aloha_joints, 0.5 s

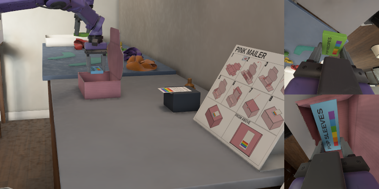R joints 101 8 63 76 -49 -81 -6, 530 3 108, 0 0 -100, 100 2 0, 55. L joints 123 46 57 96 -35 -119 16, 504 296 251, -13 27 -96, -91 -42 0, 60. Torso joints 755. Base. Camera 305 -1638 401, 25 94 -24, 97 -26 1
[2.141, 0.810, 1.000, 1.673, -0.616, -2.071, 0.287, 0.63, 1.760, 0.142, 1.096, 1.333, -0.864, -1.413, -0.100, 0.59, 0.755, 0.000, 0.000, 0.000]

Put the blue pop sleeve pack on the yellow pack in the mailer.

[2.140, 0.810, 1.000, 1.670, -0.616, -2.072, 0.286, 0.61, 1.696, 0.119, 1.061, 1.296, -0.921, -1.342, -0.128, 0.56, 0.755, 0.000, 0.000, 0.000]
